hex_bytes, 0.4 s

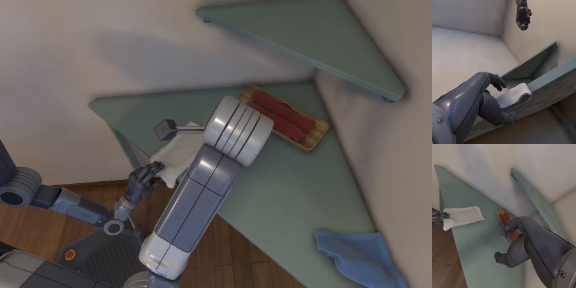R 6 453 328, 0 100 5, 5 -5 100, 42, tips 15 18 124, 24 75 126, 7 76 125, -10 40 66, -22 39 59. L -226 789 458, 73 9 67, -6 100 -6, 65, tips 15 -6 125, 24 -87 126, 6 -87 125, -10 -40 66, -21 -39 59. Base. Camera 776, -4 81 59, 100 5 0

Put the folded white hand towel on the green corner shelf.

8008008008008008008E98008008008008008008008008008008008008008008007F07B884780080080051B800800800800800800800800800800800800800800800800800800
